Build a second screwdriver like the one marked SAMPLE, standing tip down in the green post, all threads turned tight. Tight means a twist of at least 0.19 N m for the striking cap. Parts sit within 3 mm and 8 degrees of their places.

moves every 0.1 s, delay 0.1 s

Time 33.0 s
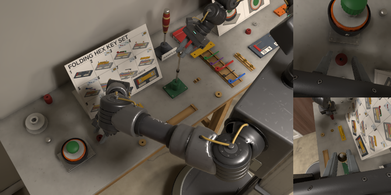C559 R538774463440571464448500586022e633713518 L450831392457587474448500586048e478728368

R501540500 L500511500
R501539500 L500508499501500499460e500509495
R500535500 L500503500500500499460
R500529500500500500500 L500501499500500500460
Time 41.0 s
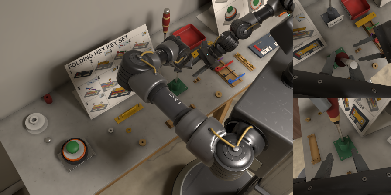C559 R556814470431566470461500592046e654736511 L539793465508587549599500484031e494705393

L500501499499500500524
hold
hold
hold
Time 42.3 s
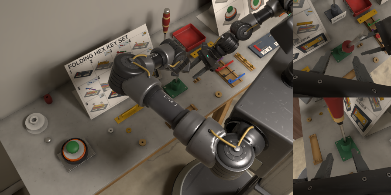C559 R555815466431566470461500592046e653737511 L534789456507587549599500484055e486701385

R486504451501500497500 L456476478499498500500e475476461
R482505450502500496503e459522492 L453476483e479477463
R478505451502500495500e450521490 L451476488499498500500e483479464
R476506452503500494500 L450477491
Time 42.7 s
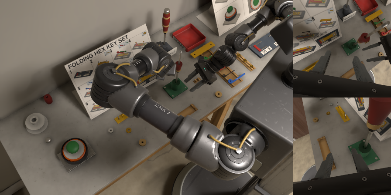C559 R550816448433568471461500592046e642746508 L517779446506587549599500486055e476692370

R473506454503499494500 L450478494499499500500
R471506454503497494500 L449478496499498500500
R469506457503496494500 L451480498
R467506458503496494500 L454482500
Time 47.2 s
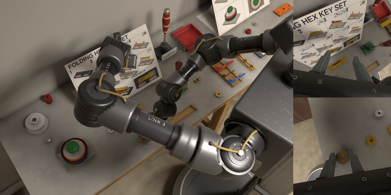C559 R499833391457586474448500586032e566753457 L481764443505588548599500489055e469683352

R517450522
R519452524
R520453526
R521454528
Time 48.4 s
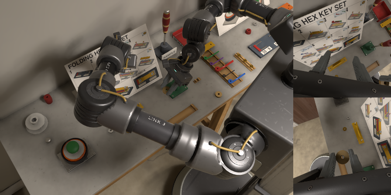C559 R524779424457586474448500586032e581719496 L481764443505588548599500489055e469683352

R526466540
R525469542
R525472544
R525476546e555481523 Le500500500
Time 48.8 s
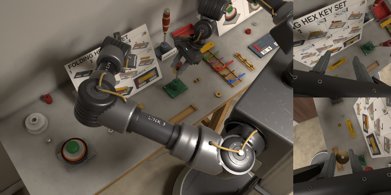C559 R534766440457586474448500586032e597709508 L481764443505588548599500489055e469683352

R524482547
R521493548
R517503545
R508511532
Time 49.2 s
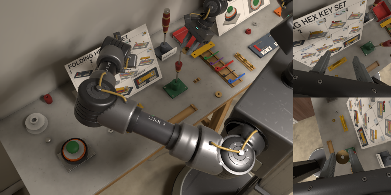C559 R543759459457587474448500585032e618704516 L481764443505588548599500489055e469683352

R501514518
R498511506
hold
hold
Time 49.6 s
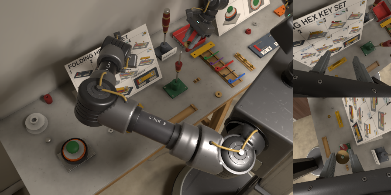C559 R545763468457587474448500585032e626707517 L481764443505588548599500489055e469683352

R501499500
hold
hold
R495500497
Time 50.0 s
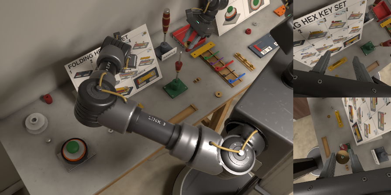C559 R545763468457587474448500585032e626707517 L481764443505588548599500489055e469683352

R490500494
R486501491
R485501490
R487502491
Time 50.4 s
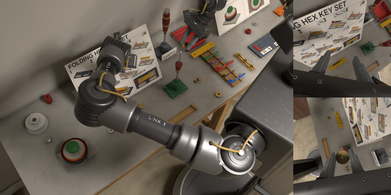C559 R542763466457587474448500585032e622707517 L481764443505588548599500489055e469683352

R490503494
R495505497
R499505499
R501506500
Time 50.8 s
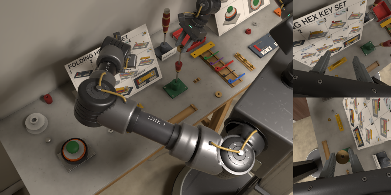C559 R538764463457587474448500585032e617708515 L481764443505588548599500489055e469683352

R501505500
R500505500
R499503500
R500502500
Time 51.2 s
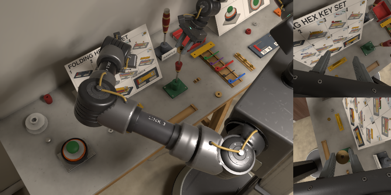C559 R538767463457587474448500585032e617710515 L481764443505588548599500489055e469683352

hold
hold
hold
R500505499
R500512499
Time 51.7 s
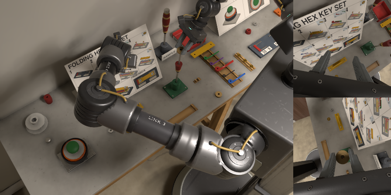C559 R538767463457587474448500585032e617710515 L481764443505588548599500489055e469683352

R500520500
R500524501
R500529500e503515499
R500532500e503518498
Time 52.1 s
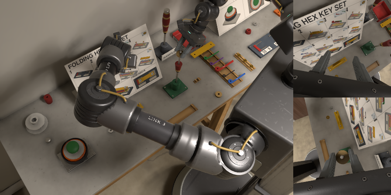C559 R538774463458587474448500585032e618715515 L481764443505588548599500489055e469683352

R501530500
R501525500
R500518500
R500512500
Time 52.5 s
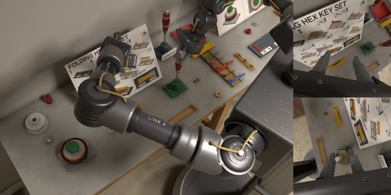C559 R538786463457587474448500585032e619722514 L481764443505588548599500489055e470683352

R500505499
hold
R500500500
hold
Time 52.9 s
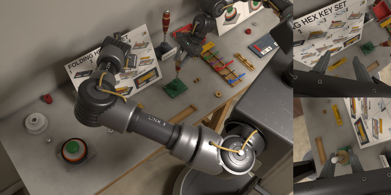C559 R538789463457587474448500586032e619724514 L481764443505588548599500489055e470683352

hold
hold
R500500500500500500524
hold
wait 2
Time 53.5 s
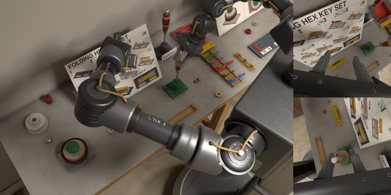C559 R538789463457587474448500585045e619724514 L481764443505588548599500489055e470683352

hold
hold
R504498502
R511496507
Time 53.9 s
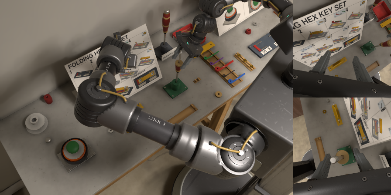C559 R538789463457587474448500585056e619724514 L481764443505588548599500489055e470683352

R519493515500501500500
R527490525500503500500
R523492535500505500500
R509497543500506500500
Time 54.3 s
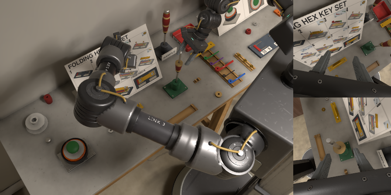C559 R544787469457587475450500586056e628722516 L481764443505588548599500489055e469683352

R491504543500506499500
R477510538500506499500
R473512528500504499500
R478510518
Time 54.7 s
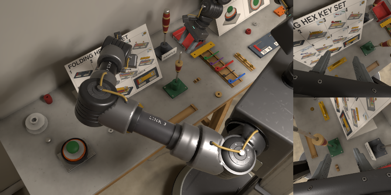C559 R543787485455587478457500590056e633721516 L482764443505588548599500489055e470683352

R487505509
R495502503501501501500
hold
R500500500
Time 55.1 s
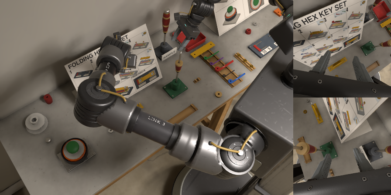C559 R537790490455587479459501591056e628722516 L481764443505588548599500489055e470683352

hold
hold
hold
B500500497
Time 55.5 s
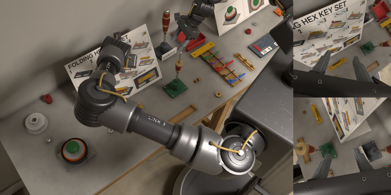C559 R537790491455587480459500591056e628722516 L481764443505588548599500489055e469683352

B500500489
B500500476
L501500501 B500500463
R502500501 L502500502 B500500451
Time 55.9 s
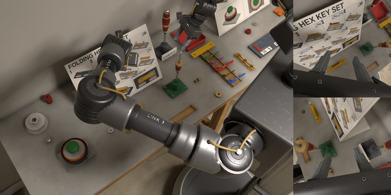C559 R541790492454587481462500592056e633722515 L483764447507588548599500486055e469683356

R503500502 B500500441
L502499501 B500500432
B500500426
R501499499 B500500423
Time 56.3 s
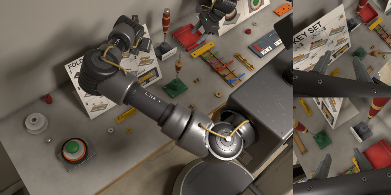C559 R563790503452587489477500597056e658722510 L499764467514588546595500470055e470683380

L501500500 B500500420
B500500419
B500500422
B500500427
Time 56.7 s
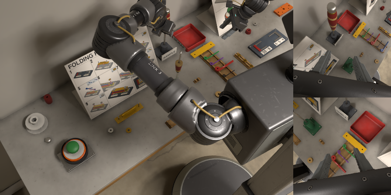C559 R597790510451587500500500600056e690722495 L527764490524588541586500449055e478683412

B500500433
R499500499 B500500441
B500500451
R499500500 B500500464
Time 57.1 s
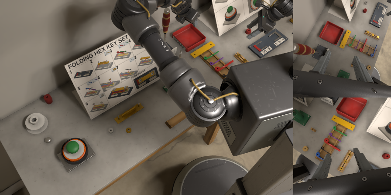C559 R627790510451587510520500598056e715722477 L554764504532588536574500433055e491683437

R498500500 L498500500 B500500475
L497500499 B500500488
R497499500 L496500499
hold
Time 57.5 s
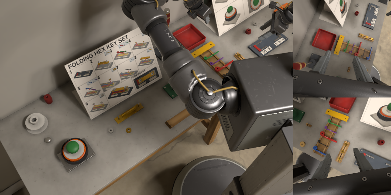C559 R638790508452587514527500596056e724722469 L565764509534588533569500428055e497683446

hold
hold
hold
hold
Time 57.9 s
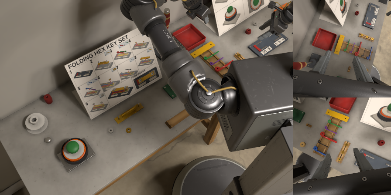C559 R637790509452587514527500596056e723722469 L564764508535588533569500428055e496683446

R500502500 L500503500
R499508500e500508500 L499508500e500508500
R499516500e500517500 L499516500e500516500
R500523500e500523500 L500522500e500522500
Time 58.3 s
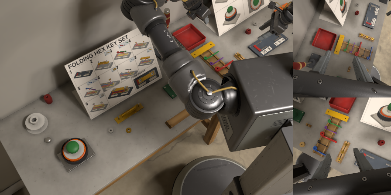C559 R637791509452587514527500596056e723723469 L564766508535588533569500428055e497684446

R501527500e500525499 L501527500e500526501
R501526500e500524499 L500526500e500525501
R500521500e500521500 L500521500e500521500
R499521500e500521500 L499520500e500520500
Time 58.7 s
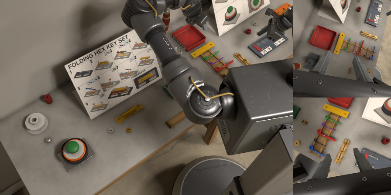C559 R637802509452587513527500596056e723733469 L564776508535588533569500428055e496694446

R500521499e500520500 L500520499e500520500
R500519500e500519500 L500519500e500520500
R500519500e500519500 L500519500e500520500
R500519500e500520500 L500519500e500519500
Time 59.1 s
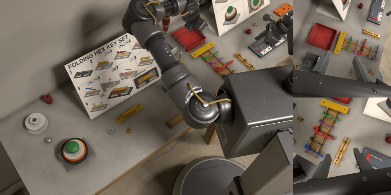C559 R637810509452587514527500596056e723741469 L564784508535588533569500428055e496702446

R500519499e500520500 L500519499e500519500
R500518500e500519500 L500519500e500519500
R500519500e500519500 L500519500e500519500
R500518500e500519500 L500518500e500519500
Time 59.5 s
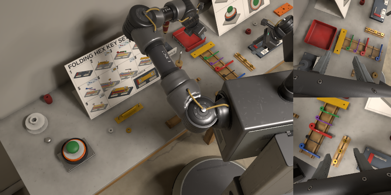C559 R637817508452587514527500596056e723749469 L564792508535588533569500428055e496710446

R500517500e500518500 L500516499e500518499
R500511500e501514501 L500511500e500514499
L500505500
hold
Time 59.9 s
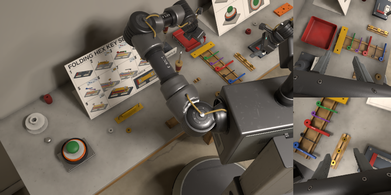C559 R637824509452587514527500596056e723756469 L564798508535588533569500428055e496717446

hold
R500501499
hold
hold
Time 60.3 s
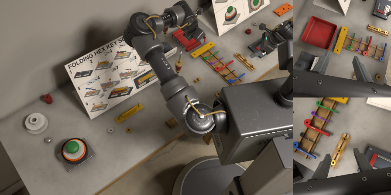C559 R637824509452587514527500596056e723756469 L564798508535588533569500428055e496717446

R501500507 L494497498
R502499516500500500496 L485492495
R504498530 L471485492500499500500
R505499542500501500493 L460480489500498500500
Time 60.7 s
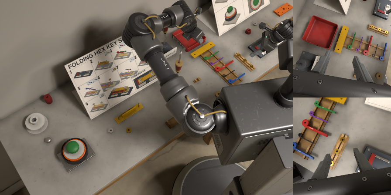C559 R638824511452587514527500596056e722756470 L562797508534588533569500428055e494717444

R506500550500502500500 L452477487500496500500
R507501555500503500500 L450477486500494500500
R507502556 L449477486500492500500e469488465
R507504555501503500500 L449477486500490500500e473487465
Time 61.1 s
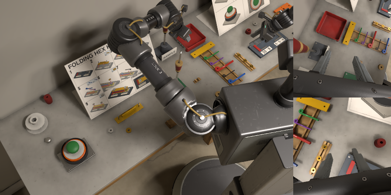C559 R640824530452587514529501596049e714754475 L544788503533588535573500431055e482712433

R507507552 L450478485499489500500e475489465
R506511547500502500500 L452481486499489500500e478492467
R505512538e439495514 L453482486500488500500
R503513527501501500500e448501507 L451482486500488500500
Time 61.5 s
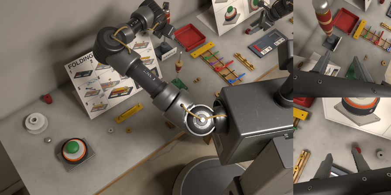C559 R643827551452587515532501595049e694752483 L524780497528588540582500443055e471708419

R503510515e466505503 L449481484500487500500
Re483505500 L449481484500487500500
L450483483500487500500
L449484484500487500500
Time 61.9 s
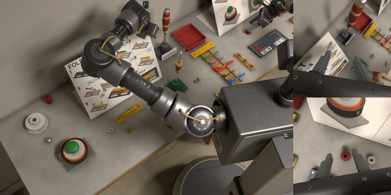C559 R644831558452586515532501595049e678752485 L504772491521587544591500458055e463707405

R501501501 L448485484500487501500
L447486483500487501500
L448487483500487500500
L448488482500487500500e493502476
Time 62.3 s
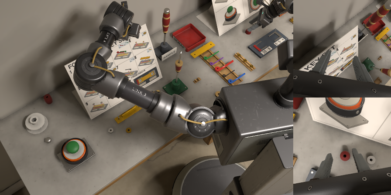C559 R644831558452587516532501595049e678753485 L483766485512587547597500475055e458709393

L448490482500487500497
L447491482500488501500
L446494481500487501500
L447495481500487501500
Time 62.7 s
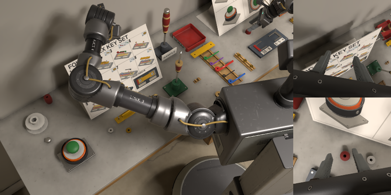C559 R644831558452586516532500595049e678753485 L462762477504587549600499492052e455711383

L447498480500487500500
L446499480500487501500
L446503480500487501500e498503490
L447506480500487501500
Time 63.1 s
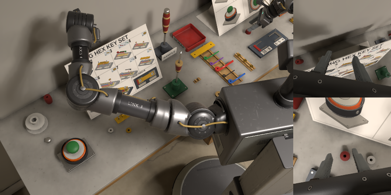C559 R644831558452587516532500595049e678753485 L441761470496587549599499510052e453714377

L448509480500487501500
L449513480500487501500
L450519480500486501500
L452524481500487501500
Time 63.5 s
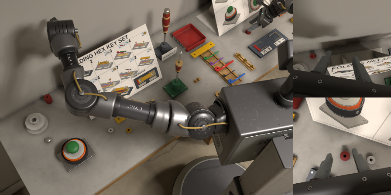C559 R644831558452586516532500595049e678753485 L420764461487587548596500527052e452716374

L455529482500487501500
L458533483500487501500
L462539484500487501500
L467543486500487501500
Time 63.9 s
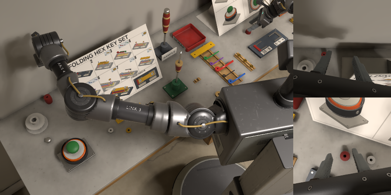C559 R644831558452587516532500595049e678753485 L401775454478587545590500544052e451721374

L472548488500488501500
L476551490500489501500
L481553492501491501500
L486555493501493501500
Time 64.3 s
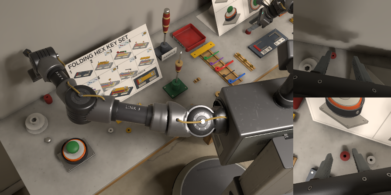C559 R644831558452587516532500595049e678753485 L389794449471587540581500559052e451728375

L490556495500495500500
L493555497500496500500
R500500500 L496548500
L500537500
